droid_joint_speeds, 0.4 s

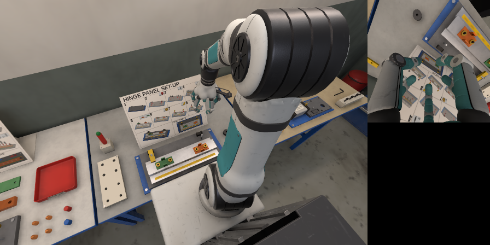R joints 20 5 125 1 50 -95, 439 -136 217, 0 1 -100, 27 96 1, 60, tips 0 -39 146, 36 -12 147, 23 31 146, -22 30 146, -36 -12 146. Torso joints 733. Base. Head -23 55. Camera 7 158 818, 52 -23 -82, -40 -92 0

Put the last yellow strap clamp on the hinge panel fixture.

[0.26, 0.39, -0.68, 0.00, 0.29, -0.67, 0.62, 0.000, 0.000, 0.000, 0.000, 0.000, 0.000, 0.000, 0.000, 0.000, 0.000, 0.000, 0.000, 0.000, 0.000, 0.000, 0.000, 0.000, 0.000, 0.000, 0.00, 0.00]
